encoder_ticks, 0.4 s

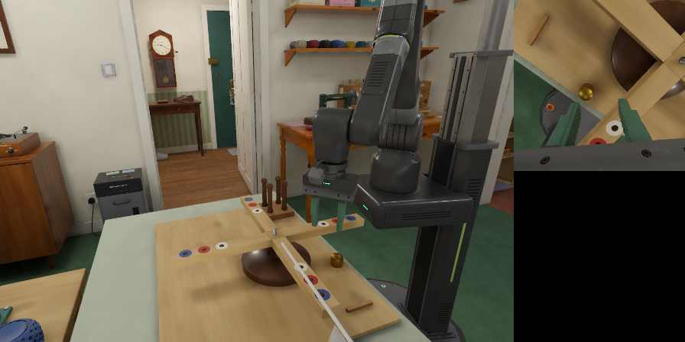R joints -51 34 104 0 41 -7, 367 272 128, 1 0 -100, 85 -52 1, 45. Torso joints 451. Base. Camera 569 852 470, -7 -94 -33, -100 8 -3
1470,2440,3232,2043,2516,1965,45,451,0,0,2048

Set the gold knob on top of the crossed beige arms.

1433,2455,3272,2047,2465,1876,45,451,0,0,2048
